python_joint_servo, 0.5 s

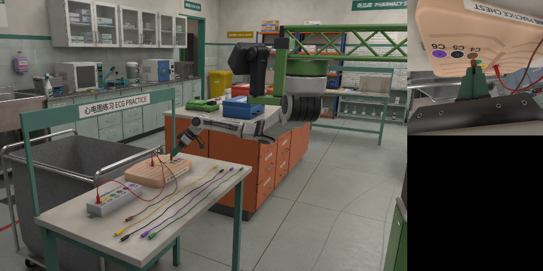R joints 66 59 -75 77 69 -58 -15, 966 -300 96, 60 23 -76, -30 95 5, 5. Torso joints 445. Base. Camera 245 1114 625, 35 -90 -26, -93 -37 1
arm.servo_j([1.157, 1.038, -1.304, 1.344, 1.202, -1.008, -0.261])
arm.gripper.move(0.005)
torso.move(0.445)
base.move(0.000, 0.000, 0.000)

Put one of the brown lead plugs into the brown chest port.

arm.servo_j([1.152, 1.016, -1.308, 1.322, 1.192, -0.988, -0.280])
arm.gripper.move(0.000)
